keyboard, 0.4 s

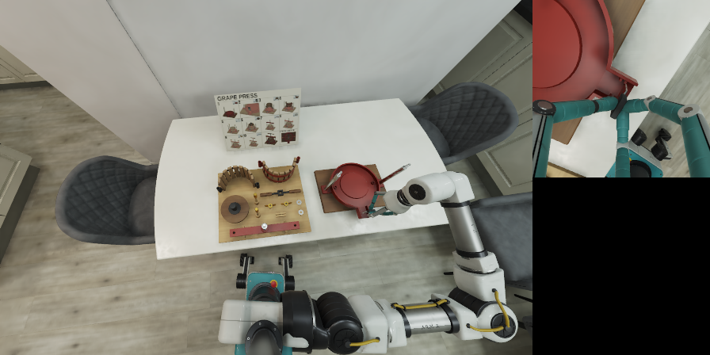R 453 768 165, 0 100 0, 10 0 -99, 2, tips 0 -11 198, 4 4 197, -4 4 197. Base. Camera 1649, -1 92 39, 100 1 0

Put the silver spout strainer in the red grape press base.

> f4 w4 q1 z24
